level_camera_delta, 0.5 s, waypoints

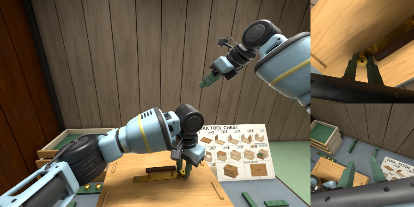R 206 85 494, -43 72 54, 78 0 62, 34. L 100 367 332, 0 100 0, -70 0 72, 22. Base. Head 10 19. Camera 618, 0 32 95, 100 0 0

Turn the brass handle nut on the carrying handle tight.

R500500500 L501499500500500500511 B500500500
